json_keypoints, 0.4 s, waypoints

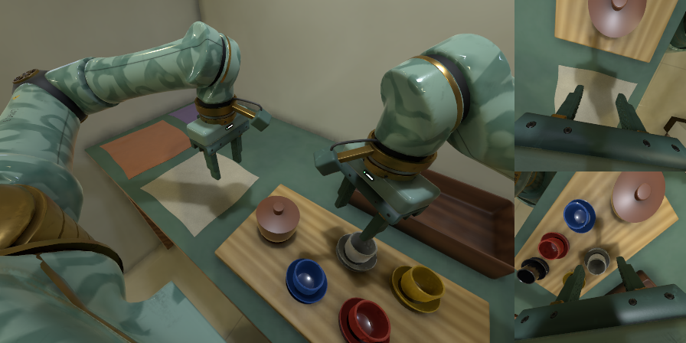R 428 33 164, -1 0 -100, 54 84 0, 55. L 395 298 154, 1 0 -100, -100 0 -1, 56. Base. Head 38 45. Camera 186 50 452, 56 43 -71, 61 -79 0
{"right": {"points": [429.7, 32.6, 283.7, 408.2, 1.1, 163.9, 448.5, 64.7, 163.6]}, "left": {"points": [393.9, 298.9, 273.7, 357.1, 298.5, 153.3, 433.1, 298.4, 154.1]}, "base": [0.0, 0.0, 0.000], "head": [0.661, 0.785]}

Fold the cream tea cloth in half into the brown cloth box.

{"right": {"points": [415.4, 72.0, 277.0, 381.8, 53.1, 157.3, 446.3, 91.9, 156.7]}, "left": {"points": [394.0, 298.2, 273.2, 357.0, 298.1, 152.8, 433.1, 297.7, 153.5]}, "base": [0.0, 0.1, 0.000]}
